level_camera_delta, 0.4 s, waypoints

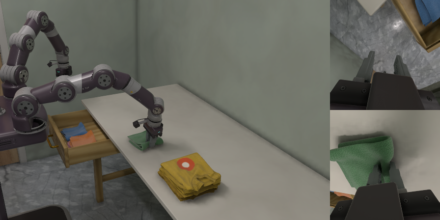R -47 847 1450, -13 97 21, 54 25 -80, 22. L -587 773 1975, -1 100 0, -38 -1 -93, 45. Base. Camera 1648, 1 42 91, 100 -3 0

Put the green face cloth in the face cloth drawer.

R497503504500500501487 L500500500 B500500500
